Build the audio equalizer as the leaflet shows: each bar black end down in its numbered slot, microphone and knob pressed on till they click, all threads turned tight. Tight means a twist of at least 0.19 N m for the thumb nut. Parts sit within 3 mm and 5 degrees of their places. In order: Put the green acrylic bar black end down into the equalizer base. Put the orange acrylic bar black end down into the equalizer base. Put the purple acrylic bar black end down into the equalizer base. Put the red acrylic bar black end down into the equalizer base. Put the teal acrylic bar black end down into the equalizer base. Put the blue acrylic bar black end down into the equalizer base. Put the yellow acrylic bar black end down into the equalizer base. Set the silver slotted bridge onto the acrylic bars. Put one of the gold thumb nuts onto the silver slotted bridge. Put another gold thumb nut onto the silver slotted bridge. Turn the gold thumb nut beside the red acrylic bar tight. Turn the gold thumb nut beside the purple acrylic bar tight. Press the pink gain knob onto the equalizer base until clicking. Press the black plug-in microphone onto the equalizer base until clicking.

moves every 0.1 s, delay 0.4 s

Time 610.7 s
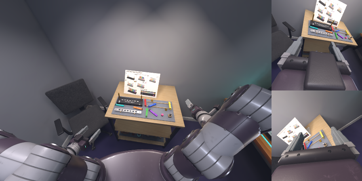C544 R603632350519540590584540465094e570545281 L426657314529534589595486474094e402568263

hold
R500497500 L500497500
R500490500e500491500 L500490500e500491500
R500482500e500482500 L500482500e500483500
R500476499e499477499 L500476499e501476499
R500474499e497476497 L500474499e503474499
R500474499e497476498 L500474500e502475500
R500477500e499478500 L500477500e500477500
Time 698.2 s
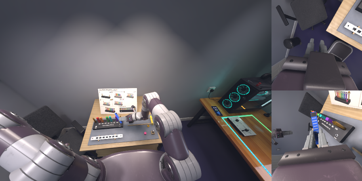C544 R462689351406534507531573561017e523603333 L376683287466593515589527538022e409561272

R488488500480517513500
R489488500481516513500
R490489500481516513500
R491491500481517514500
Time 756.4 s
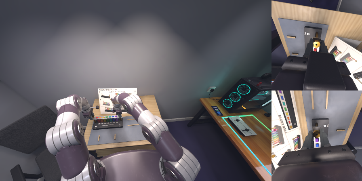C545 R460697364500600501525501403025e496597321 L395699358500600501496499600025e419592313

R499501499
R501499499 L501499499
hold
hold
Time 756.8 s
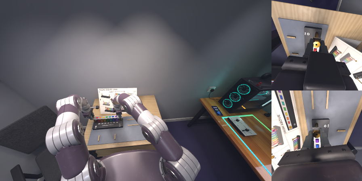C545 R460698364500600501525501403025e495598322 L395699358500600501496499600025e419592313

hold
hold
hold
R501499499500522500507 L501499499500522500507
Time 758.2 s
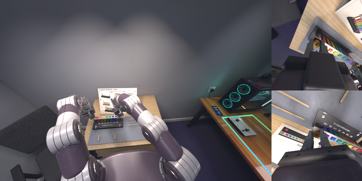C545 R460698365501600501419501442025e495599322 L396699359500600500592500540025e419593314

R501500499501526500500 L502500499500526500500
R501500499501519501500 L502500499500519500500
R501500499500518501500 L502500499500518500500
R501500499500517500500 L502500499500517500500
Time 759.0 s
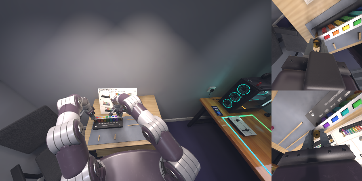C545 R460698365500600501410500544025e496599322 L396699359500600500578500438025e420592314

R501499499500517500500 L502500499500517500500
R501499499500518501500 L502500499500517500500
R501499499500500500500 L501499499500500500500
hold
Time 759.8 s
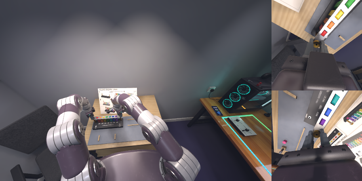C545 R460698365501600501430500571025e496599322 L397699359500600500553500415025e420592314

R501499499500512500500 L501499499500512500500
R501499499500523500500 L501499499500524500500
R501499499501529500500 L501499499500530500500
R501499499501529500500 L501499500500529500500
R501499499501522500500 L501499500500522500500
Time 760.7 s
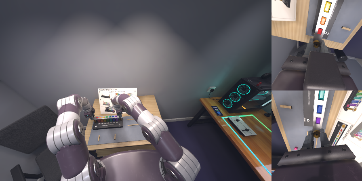C545 R460698365501600501465499594025e495599322 L396699359500600500513500401025e420592314

R501498499501511500500 L501498500500511500500
R501498499500518500500 L501498500500518500500
R501498499500526500500 L501498500501526500500
R501498499501529500500 L501497500501530501500
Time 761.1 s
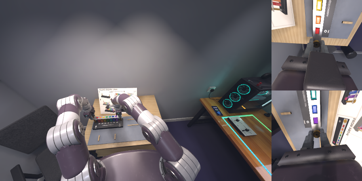C545 R460698365500600501483499598025e496599322 L397699359500600500494500400025e420592314

R501498499501530500500 L501497501501530501500
R501497499501530500500 L501497501500530500500
R501497499501528500500 L501497501500529500500
R501497499501518501500 L501497500501518500500
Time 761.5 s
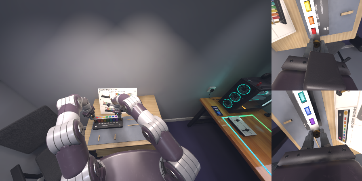C545 R460698365501600501511499599025e496599322 L397699358500600500466500406025e420592314

L502497500501506500500
L502497499
hold
R502499499
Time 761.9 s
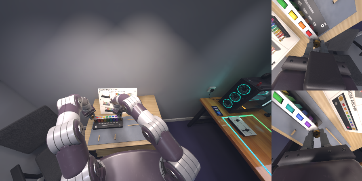C545 R460698364501600501550499587025e496599321 L397699359500600500431499428025e420592314

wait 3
R502499498500500500510 L502497499500500500510
R502499498500500500509 L502497499500500500509
hold
R501499499 L501499498
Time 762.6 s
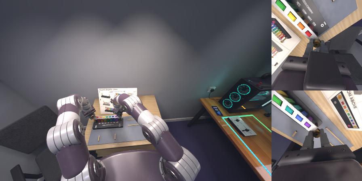C545 R460698364501600501552499585025e496599321 L397699359500600500429500429025e420592314

R500499499500499500500 L500499498500499500500
R500499499500482500500 L500499499500482500500
R501498499499460500500 L501499499500460500500
R502498499499448500500 L502499499500448501500
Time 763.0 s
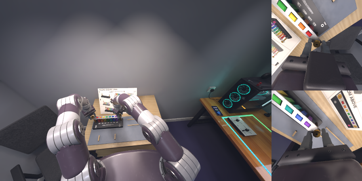C545 R460698365501600501552499585034e496599321 L397698359500600500429500429034e420592314

R502498499499445500500 L502499499500445501500
R502499499499445500500 L501499499500445501500
R501499499499446500500 L501499498500446500500
R501499499499446500500 L501499499500446500500
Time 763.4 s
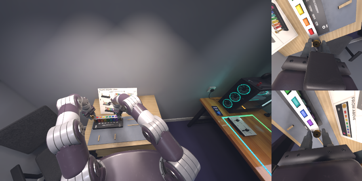C545 R460698365501600501507499600034e496599321 L397698359500600500470500405034e420592314

R501499499500445500500 L501499499500445501500
R501499499500445500500 L501499499500446501500
R501499498499445500500 L501498499501446500500
R501499498499446499500 L501498499501445500500
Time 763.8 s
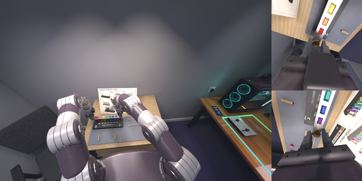C545 R460698365501600501432500574034e496599321 L397699359500600500548500412034e420592314

R502499499499445499500 L501499499500445500500
R501499499499445500500 L501499499500446500500
R501499499499446500500 L501499499500446500500
R502499499499445500500 L502498499500445500500
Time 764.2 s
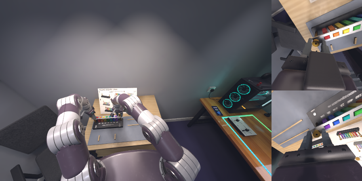C545 R460698364501600501401500512034e496599321 L396698359500600500593501465034e420592314

R502499499499445500500 L502499499500445501500
R501499499499446500500 L501499499500446501500
R501499499500446500500 L501499499500446500500
R501499499500445500500 L501498499501445500500
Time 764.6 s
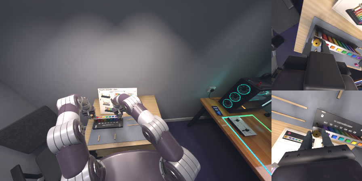C545 R460698364501600501423501436034e496599321 L396699359500600500590500543034e420592314

R501499499499445500500 L501498499501445500500
R501499499499446500500 L501499499500446500500
R501499499500445500500 L501499499500445500500
R501499499500445500500 L501499499500445501500
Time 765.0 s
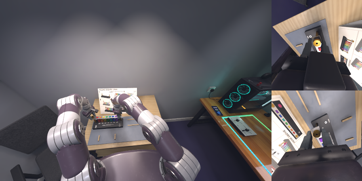C545 R460698364500600501492501400034e496599321 L397699359500600499532501595034e420592315

R502499498499445500500 L501498499500445501500
R502499498499445500500 L502499499500445500500
R501499499500445500500 L502499499500445500500
R501499499500446500500 L501499499500446501500
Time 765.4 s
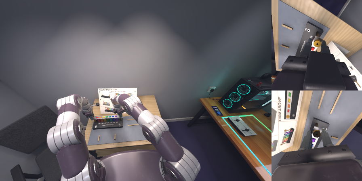C545 R460698365500600501567501426034e496599321 L396699359500600500453500588034e419592315

R501499499499447500500 L501499499500447501500
R501499499499464500500 L501499499501464501500
R501499499500485500500 L501498499500485500500
L501498499500497500500
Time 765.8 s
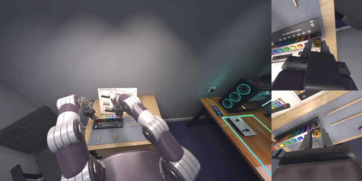C545 R460698364501600501600499507034e496599321 L397699359500600500401500517034e419592315

hold
hold
hold
hold
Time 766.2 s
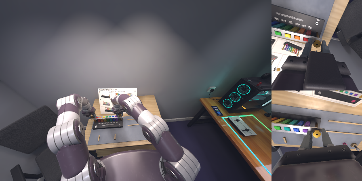C545 R460698364501600501592499539034e496599321 L396699359500600500401500484034e419592315

L502499498
L503498498
hold
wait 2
R501499499501522500488 L501499499500522500488
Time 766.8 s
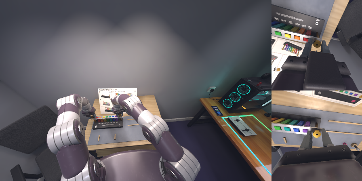C545 R460698364501600501592499539034e496599321 L397699359500600500401500485034e420591315

R502499499501544500500 L501499499500545500500
R501499499501554501500 L502499499500554500500
R500499498501555501500 L504499498500555500500
R500499498501555501500 L505499498500555499500
R500499498501555500500 L506499498499556499500
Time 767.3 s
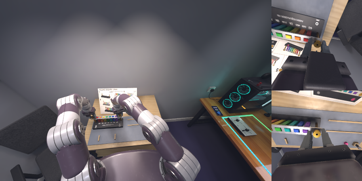C545 R460698365501600501598498518025e496599321 L396698359499600500400499506025e420591314

R500499498501555500500 L506499498499555499500
R500499499501555501500 L506499497499555499500
R500499499501555501500 L506499496499555499500
R500499499501555501500 L506499496499555499500
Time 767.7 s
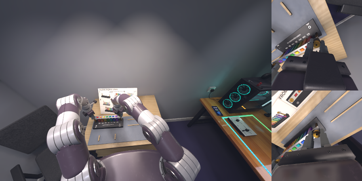C545 R461698364501600501581500442025e497599321 L396699359499600501435499576025e420591314

R500499499502556501500 L505499497499556499500
R500499499502555501500 L504499497499555498500
R501498499501555501500 L504499497499555499500
R501498499501555501500 L504499497499555499500
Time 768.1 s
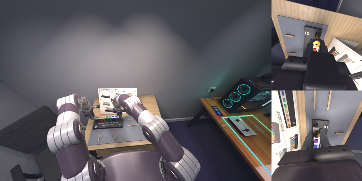C545 R461698364502600500525500403025e496600321 L396699359499600501500499600025e420591314

R501498499501555500500e500501501 L504499497499555499500e501505499
R501498499501555500500 L504499497500555499500
R501498499501555500500 L504499497500556499500
R500498499502555501500 L504499497499556500500
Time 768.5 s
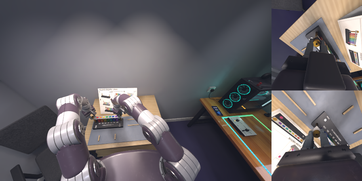C545 R461699364501600500438501422025e496600321 L397699359499600501579500561025e420591314

R500498499502554501500 L504499497499555500500
R500498499501555500500 L504499497499555499500
R500498499501555500500 L504499497499555499500
R500498499502552500500 L504499497500552499500
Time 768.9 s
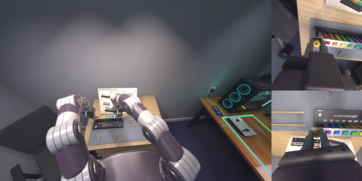C545 R461698364501600500400501491025e496599321 L397698359500600501599500485025e420592314

R500498499502540501500 L504499497500541500500
R500498499501526501500 L504499497500527500500
R500499499501519501500 L504499497499520499500
R500499499501518501500 L504499497499518499500
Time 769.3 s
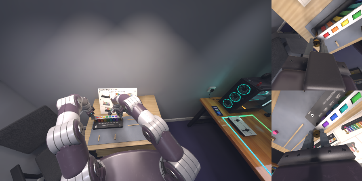C545 R461699364501600500418501557025e496600321 L397699359500600500566500425025e420592314

R500499499501518501500 L504499497500518499500
R500498499500518501500 L504499497500518499500
R500498499500518501500 L503499497499518500500
R500498499501518500500 L503499497499518500500
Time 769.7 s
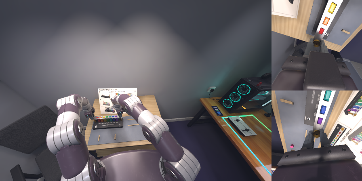C545 R461699364501600501453500588025e496599321 L397699359499600500525500403025e420592314

R500498499501518500500 L503499497500518499500
R500498499501517501500 L503499497500518499500
R500498499501518501500 L503499497499519499500
R500498499501520501500 L503499497499521500500
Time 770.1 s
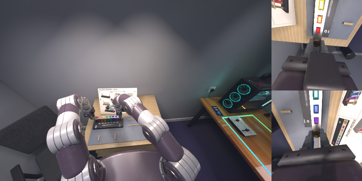C545 R461699364501600500481500598025e496599321 L396699359499600500495500400025e420592314

R500499499501533500500 L503499497500533500500
R500499499501543500500 L503499497500543499500
R500499499501531501500 L503499497499532499500
hold
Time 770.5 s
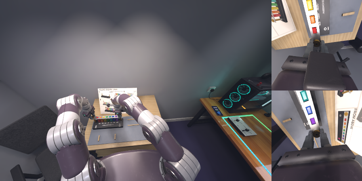C545 R460699364501600501505499600025e496599321 L396699359500600500472500404025e420592314

hold
hold
R500498499500477500509 L503499498500478500509
R500498499500455500500 L503499498500455500500
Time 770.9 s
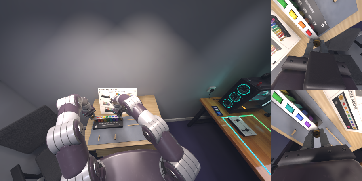C545 R460699364501600500552499586025e496599321 L396699359500600500429500429025e420592314

R501499499500446501500 L503499498500446500500
R502500499499445501500 L502499498500445500500
R501499499499445500500 L501499499500445500500
R501499499499445500500 L501499499500445500500
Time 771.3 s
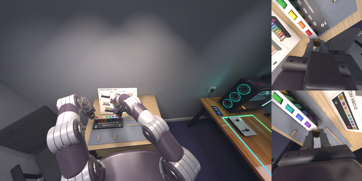C545 R460698364501600501532499595034e496600321 L397699359500600500446500416034e420591314

R501499498499445500500 L501499499500445500500
R502499498499445500500 L501499499500445500500
R502499499499446501500 L501499499500446500500
R502499499499446501500 L501498499500446500500
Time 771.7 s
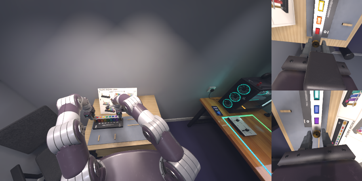C545 R460698365500600501454499589034e496600321 L397699359500600500523500403034e420591314

R501499499499446500500 L501498499500446500500
R501499498499445500500 L501499499500445500500
R501499498499445500500 L501499499500445500500
R501499499499445500500 L501499499500445501500
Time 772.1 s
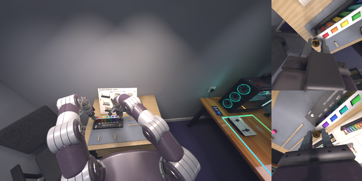C545 R460698364500600500407500537034e496600321 L397699359500600500581500442034e420592315

R501499499499446500500 L501498499500445501500
R502499499499446501500 L501499499500445500500
R502499499500445501500 L501499499501445500500
R501499499500445500500 L501499499501445500500
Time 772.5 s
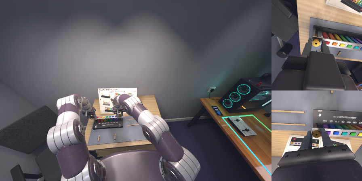C545 R460698364501600500413500450034e496600321 L397699359500600500596500528034e420591315

R501498499500445500500 L501498499500445500500
R501499499499445500500 L501498499500445500500
R502499499499446500500 L501499499500446500500
R502499499499446500500 L501499499500446501500
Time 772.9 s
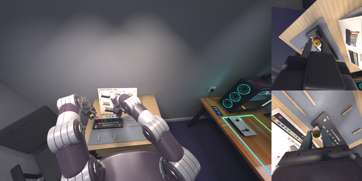C545 R460699364501600500476500403034e496600321 L397699359499600500546500589034e420591315

R502499499499446500500 L501499499500446501500
R501499499500445501500 L501498499501445500500
R501499499500445501500 L501498499501445500500
R501499499499445500500 L501499499500445500500
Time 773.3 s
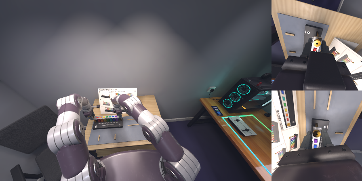C545 R460698364501600500554499416034e496600321 L397699359500600500468500595034e420592315

R501499499499446500500 L502499499500446500500
R501499499499449501500e499498502 L501499499500449501500e502505498
R501499499500468501500 L501498499500468501500
R502499499500488500500 L501498499500488500500
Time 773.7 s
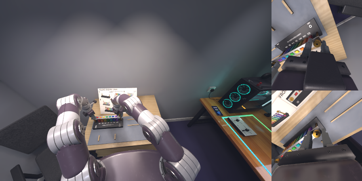C545 R460698364501600501598499480034e496600321 L397699359500600500409500542034e419591315

R502499498500498500500 L501499499500498500500
L501499499
R501499499
R501499499500504500488 L502499499500504500488
